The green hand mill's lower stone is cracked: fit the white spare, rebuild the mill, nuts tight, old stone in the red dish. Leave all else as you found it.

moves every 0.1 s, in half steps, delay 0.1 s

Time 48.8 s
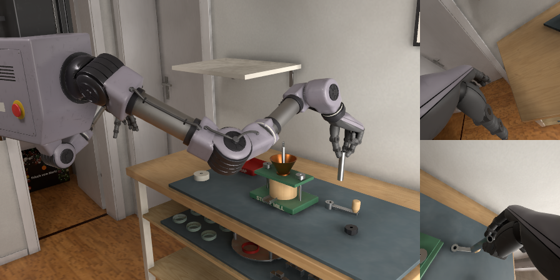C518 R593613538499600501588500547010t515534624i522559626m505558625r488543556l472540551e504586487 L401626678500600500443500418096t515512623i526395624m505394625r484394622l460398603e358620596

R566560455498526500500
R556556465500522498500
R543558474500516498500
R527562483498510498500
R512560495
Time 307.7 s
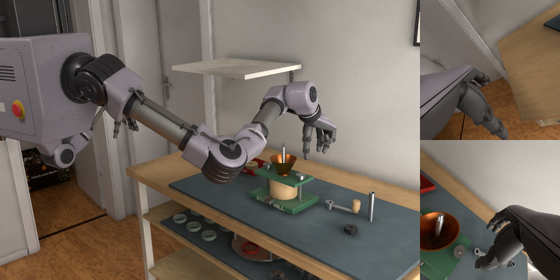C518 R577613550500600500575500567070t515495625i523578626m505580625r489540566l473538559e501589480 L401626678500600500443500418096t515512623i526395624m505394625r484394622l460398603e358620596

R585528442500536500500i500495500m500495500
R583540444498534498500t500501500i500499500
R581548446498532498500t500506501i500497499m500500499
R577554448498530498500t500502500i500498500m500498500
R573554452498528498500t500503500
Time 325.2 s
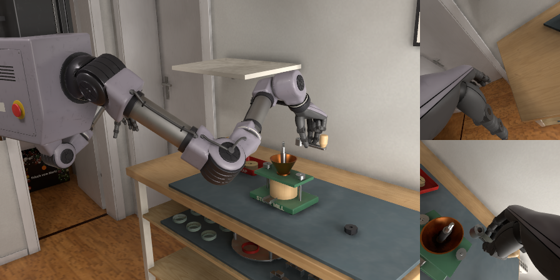C518 R564603558508599492570500571011t515534624i522560625m505559625r488543556l472540551e499595489 L401626677500600500443500418096t515512623i526395624m505394625r484394622l460398603e358620596

R455496522496506498500
R473518513
R490522505
R498516502
R502510500
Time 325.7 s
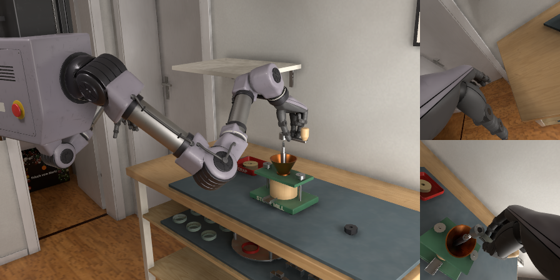C518 R556603561510599490573500569011t515534624i522560625m505559625r488543556l472540551e495600494 L401626677500600500443500418096t515512623i526395624m505394625r484394622l460398603e358620596

R502504500
hold
R500500500
hold
hold
R502500500500498498500
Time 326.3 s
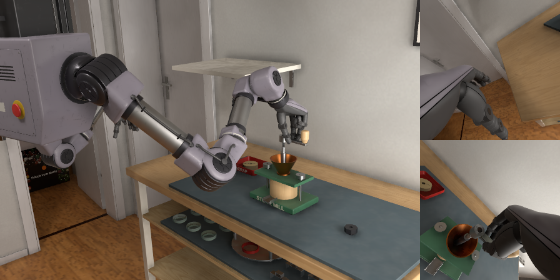C518 R556605561510599490573500569011t515534624i522560625m505559625r488543556l472540551e494601493 L401626678500600500443500418096t515512623i526395624m505394625r484394622l460398603e358620596

R502500500500494494500
R502504500500494494500
R500508500
R500512500
R500512500
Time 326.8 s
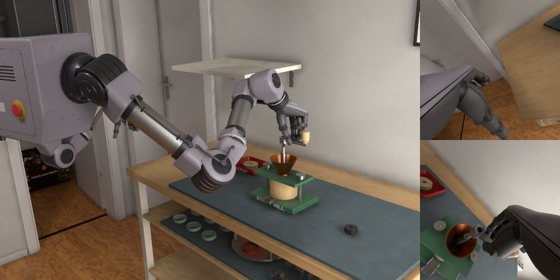C518 R556606561513599490570498571011t515534624i522560625m505559625r488543556l472540551e494601492 L401626678500600500443500418096t515512623i526395624m505394625r484394622l460398603e358620596

R500510500
R500510500
R500510500
R500512500
R500512500
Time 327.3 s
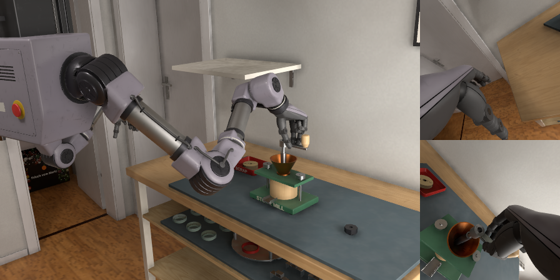C518 R556609561513599490570498571011t515534624i522560625m505559625r488543556l472540551e493602491 L401626678500600500443500418096t515512623i526395624m505394625r484394622l460398603e358620596

R500512500
R500510500
R500510500m500489495
R500512500
R500512500
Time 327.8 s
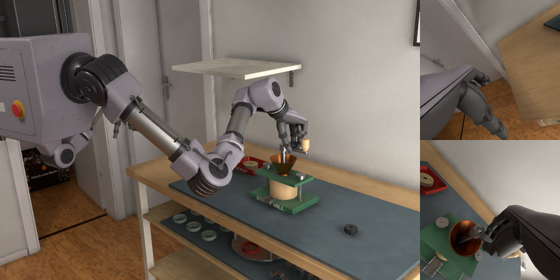C518 R556612561513599490570498571011t515534624i522559625m505559625r488543556l472540551e491603490 L401626678500600500443500418096t515512623i526395624m505394625r484394622l460398603e358620596

R500510500
R500510500
R500508500
hold
hold
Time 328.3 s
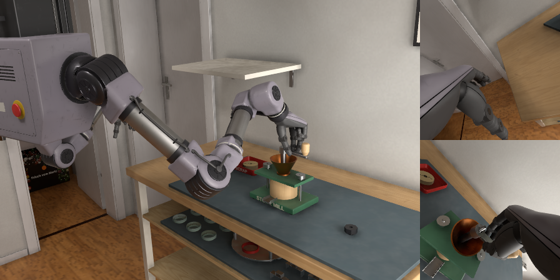C518 R556614561513599490570498571011t515534624i522559625m505559625r488543556l472540551e490604490 L401626678500600500443500418096t515512623i526395624m505394625r484394622l460398603e358620596

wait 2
Rt501509497i500495498m500495497
Rt500501500i500499500m500499500
Rt500499500i500501500m500501500
R500498500i500501500
Ri500501500m500501500
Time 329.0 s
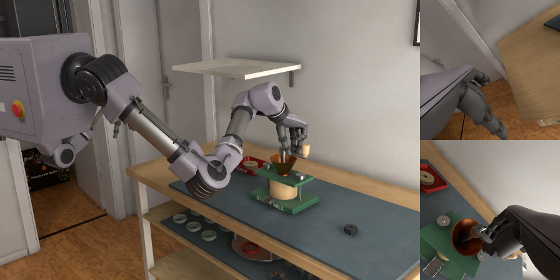C518 R556614561513599490570498571014t515531624i522561625m505560625r488543556l472540551e491604490 L401626678500600500443500418096t515512623i526395624m505394625r484394622l460398603e358620596

Rt500500499i500501500m500501500
Rt500496500i500505500m500505500
R500496500t500490500i501509500m500509500r500498505l500499504
R500486500t500488501i501511500m500512500r500499505
R502470500t500488501i501512500m500512500r500500506l500499504
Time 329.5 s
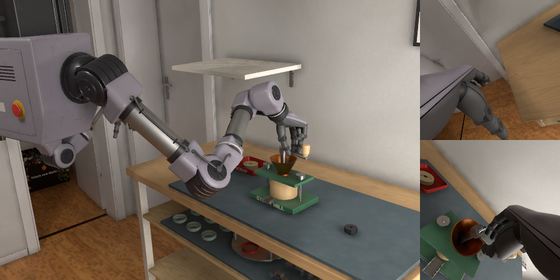C518 R556614561513599490570498571027t515525624i522567625m505567625r488541558l472539553e491604490 L401626678500600500443500418096t515512623i526395624m505394625r484394622l460398603e358620596

R502440500t500489500i501511500m500511500r500499506l500499505
R504414496t500494500
R513422481502506500500m500504500r500499503l500499504
R524448463502516502500
R537480440504526504500r500500501
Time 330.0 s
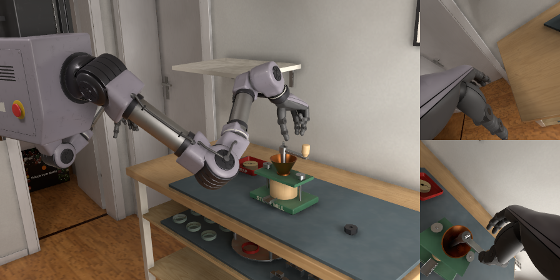C518 R558598559513599491572497569052t515514624i523580625m505580625r489540565l473538559e499595488 L401626678500600500443500418096t515512623i526395624m505394625r484394622l460398603e358620596

R548506422506534504500
R555530413506538504500
R553548415506536502500
R548566424508534502500
R542580432506530502500
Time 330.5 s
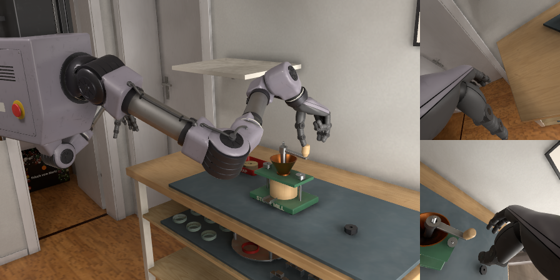C518 R569602541507599492588498547052t515514624i524580625m505580625r489540566l473538560e502580467 L401626677500600500443500418096t515512623i526395624m505394625r484394622l460398603e358620596

R537588440506528502500
R535592442506526502500
R535592442504524502500
R535592442504524502500
R535596442504526502500
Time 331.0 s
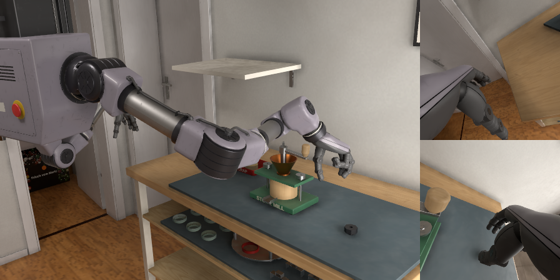C518 R580626524502600496598499522052t515514624i524580625m505580625r489540566l473538560e497582460 L401626677500600500443500418096t515512623i526395624m505394625r484394622l460398603e358620596

R533590446504526502500
R530578454502522500500
R524564461502516500500
R515542475502510500500
R509524486500506500500
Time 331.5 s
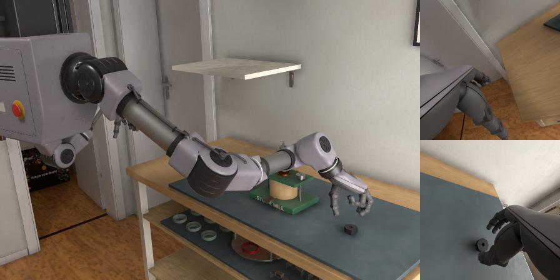C518 R587645512500600499600500504052t515514624i524580625m505580625r489540566l473538560e494592466 L401626678500600500443500418096t515512623i526395624m505394625r484394622l460398603e358620596

R506510494500504498500
hold
hold
hold
R500500500
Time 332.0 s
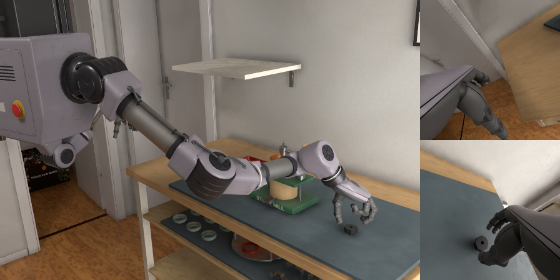C518 R589648510500600500600500501052t515514624i524580625m505580625r489540566l473538560e493593468 L401626678500600500443500418096t515512623i526395624m505394625r484394622l460398603e358620596

hold
R500502500
R500510500
R500520502
R500528502
R498532502
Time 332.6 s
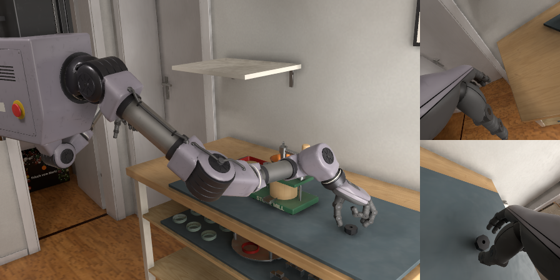C518 R589652510500600500600500501052t515514624i524580625m505580625r489540566l473538560e492596470 L401626678500600500443500418096t515512623i526395624m505394625r484394622l460398603e358620596

R500524502
R500516502
hold
R500504500
hold
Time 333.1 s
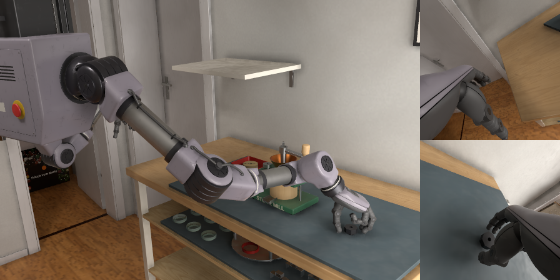C518 R589656511500600500600500501052t515514624i524580625m505580625r489540566l473538560e491598472 L401626678500600500443500418096t515512623i526395624m505394625r484394622l460398603e358620596

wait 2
Rt500504500i500497500m500496500
Rt500507500i499493500m500493500
Rt500510500i499490500m500490500
Rt500511500i499489500m500490500
Rt500504500i500499500m500498500
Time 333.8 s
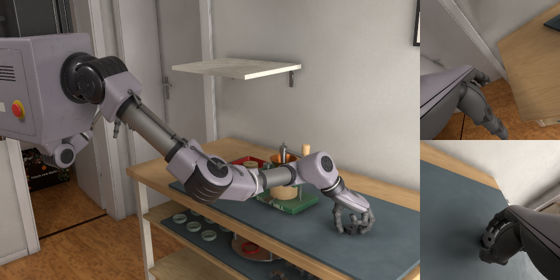C518 R589656511500600500600500501036t515521624i523572625m505572625r489540566l473538560e491598473 L401626678500600500443500418096t515512623i526395624m505394625r484394622l460398603e358620596

Rt500499500i500499500m500499500
Rm500497500
Rt501506499i500495500m500495499r500500499l500500499
Rt501514497i499493499m500493498r500500497l500500497
Rt501516496i499492498m500494497
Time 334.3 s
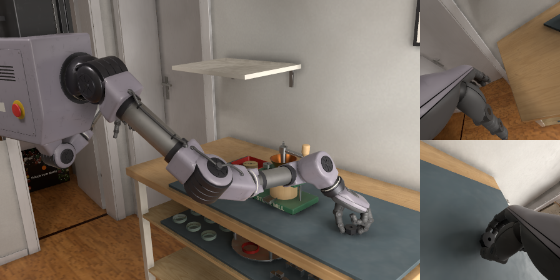C518 R589656511500600500600500501031t515523624i522569625m505568626r489540566l473538560e491598472 L401626678500600500443500418096t515512623i526395624m505394625r484394622l460398603e358620596

Rr500500497
R500500500500500502500i499491498m500493498r500500497l500500498
R498492502t502514497l500500498
R500476502m500492498r500500497l500500498
R500456504t502515497r500500497l500500498
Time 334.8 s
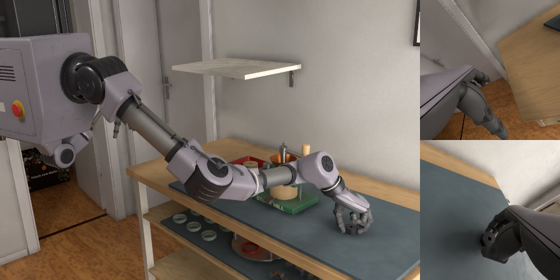C518 R589655511500600500600500501027t515525624i522568625m505567625r489540561l473538555e492597472 L401626678500600500443500418096t515512623i526395624m505394625r484394622l460398603e358620596

R497432510t502516496l500501498
R495428518500494500500r500501497l500501498
R495436522500484500500l500501498
R490444530500474500500l500501498
R486432545500468500500r500501499
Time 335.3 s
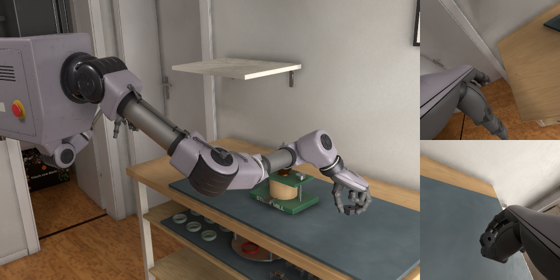C518 R588640515500600499600500508027t515525624i522568625m505566625r488541557l473539552e496588464 L401626678500600500443500418096t515512623i526395624m505394625r484394622l460398603e358620596

R485422555500464502500
R485414563502462502500t502515497m500494498r500502499l500501499
R483412563502460500500
R481410563502460500500
R481410563500460502500t501514497i499492498
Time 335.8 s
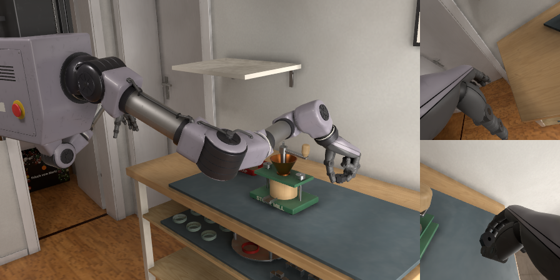C518 R583619529500600500592500540027t515525624i522568625m505566625r488543555l472540551e501577463 L401626678500600500443500418096t515512623i526395624m505394625r484394622l460398603e358620596

R483412563500462502500t501512497i499493498m500495498
R483418563500462500500t501511497i500494498
R481422561502460500500m500496499
R477436557502460502500
R471450551500462502500t502516496i499492498m500494498
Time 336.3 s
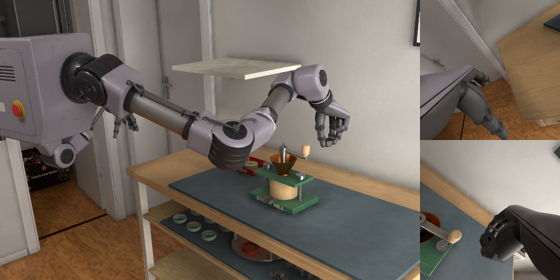C518 R578597545500600500572500569028t515525624i522568625m505567625r488543555l472540550e506578476 L401626678500600500443500418096t515512623i526395624m505394625r484394622l460398603e358620596

R463466548500462500500t502517496i499491498m500492497
R454480546500462500500i499490498
R448492543500462500500
R444504541500460500500
R444512539500460500500
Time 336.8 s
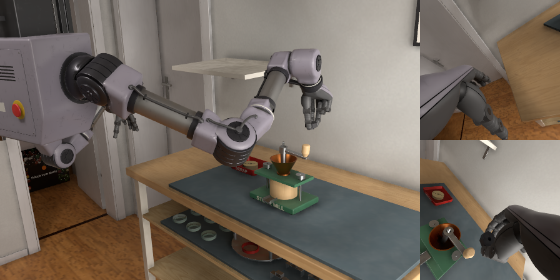C518 R568591556500600499548500588027t515525624i522568625m505566625r488543555l472540550e507580483 L401626677500600500443500418096t515512623i526395624m505394625r484394622l460398603e358620596

R442518537500460502500
R446518533502462502500
R457516526502464502500t502515497i499492498m500493498
R467524520500472502500
R477536515t502514497m500494498
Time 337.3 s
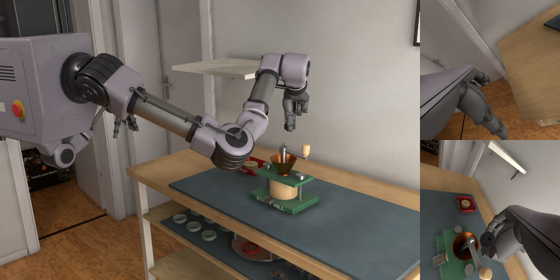C518 R553595565500600500512500599027t515525624i522568625m505566625r488543555l472540550e505585487 L401626677500600500443500418096t515512623i526395624m505394625r484394622l460398603e358620596

R483542511t501513497
R492534504t501512497i500494498m500495498
R498520502t501510498m500496499
R502508500i500494499
R500504500t501512497m500495498
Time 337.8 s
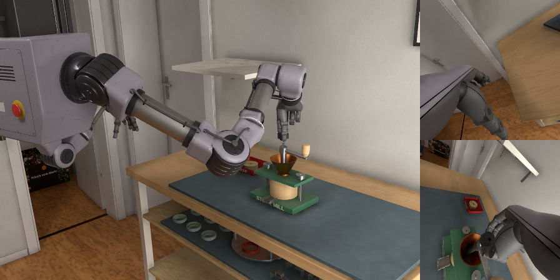C518 R551603567499600500509500600028t515525625i522568625m505567625r488543555l472540550e503589487 L401626678500600500443500418096t515512623i526395624m505394625r484394622l460398603e358620596

Rt501513497i499493499m500494498
Rt501512497
Rt501511497m500495498
hold
R500502500t501510498i500494499m500496499
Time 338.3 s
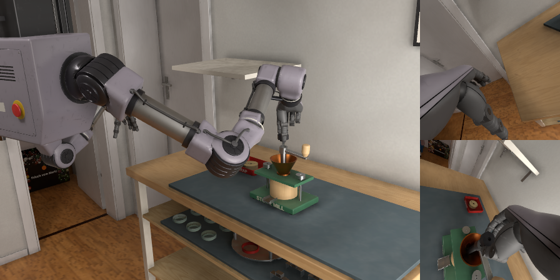C518 R550604567499600500509500600028t515525624i522568626m505567625r488543555l472540550e503589487 L401626678500600500443500418096t515512623i526395624m505394625r484394622l460398603e358620596

R502506500t502512497i500493498m500495498
R502510500t502514497i499492498m500494498
R500510500
R500510500t502515497
R500510500498498500500
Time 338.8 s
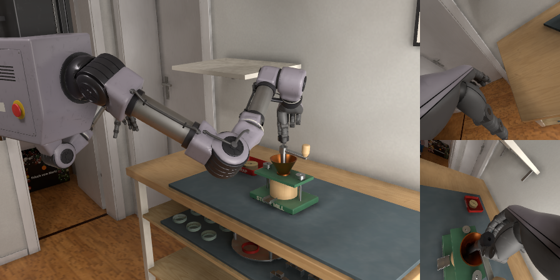C518 R551605567499600500509500600027t515525624i522568626m505566625r488543555l472540550e502589487 L401626678500600500443500418096t515512623i526395624m505394625r484394622l460398603e358620596

R500512500
R500510500t501514497
R500508500500500502500t501512497i499493498m500495498
Rt501511497i500494498
Rt502510498m500496499
